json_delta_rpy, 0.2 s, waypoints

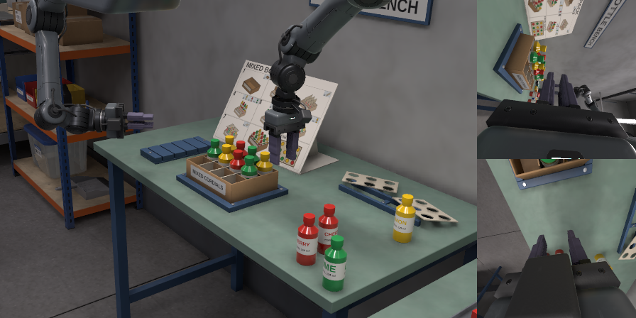R 331 -204 173, 0 0 -100, 100 -1 0, 44. L 200 236 170, 82 -58 0, 0 0 100, 14. Base. Camera -601 -1205 704, 58 73 -37, 79 -61 3

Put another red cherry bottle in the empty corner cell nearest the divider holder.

{"right": {"position": {"x": -5.3, "y": -49.7, "z": -2.0}, "rotation": {"roll": -0.1, "pitch": 0.1, "yaw": 0.0}}, "left": {"position": {"x": 0.1, "y": 0.0, "z": 0.0}}, "base": {"forward": 0.0, "left": 0.1, "turn_left": 0.0}}
